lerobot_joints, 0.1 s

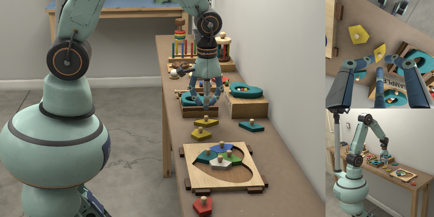R joints 0 11 124 0 37 -83, 374 4 78, 1 0 -100, 11 99 0, 27, tips 0 -22 147, 19 11 147, -18 11 146. Torso joints 275. Base. Camera 163 -1259 613, 6 92 -40, 100 -7 -1
{"j1.pos": -0.4, "j2.pos": 11.4, "j3.pos": 123.5, "j4.pos": 0.2, "j5.pos": 36.8, "j6.pos": -83.5, "grip.pos": 19, "thumb_x.pos": 0.0, "thumb_y.pos": -21.5, "thumb_z.pos": 146.8, "index_x.pos": 18.7, "index_y.pos": 11.0, "index_z.pos": 146.6, "middle_x.pos": -18.4, "middle_y.pos": 10.7, "middle_z.pos": 146.1, "t1.pos": 274.9, "forward.pos": 0.0, "left.pos": 0.0, "turn_left.pos": 0.0}

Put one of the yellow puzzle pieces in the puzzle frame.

{"j1.pos": -0.4, "j2.pos": 14.2, "j3.pos": 124.3, "j4.pos": 0.3, "j5.pos": 33.1, "j6.pos": -83.5, "grip.pos": 19, "thumb_x.pos": 0.0, "thumb_y.pos": -21.0, "thumb_z.pos": 146.8, "index_x.pos": 19.1, "index_y.pos": 10.6, "index_z.pos": 145.8, "middle_x.pos": -18.7, "middle_y.pos": 10.8, "middle_z.pos": 146.2, "t1.pos": 274.9, "forward.pos": 0.0, "left.pos": -0.1, "turn_left.pos": 0.0}
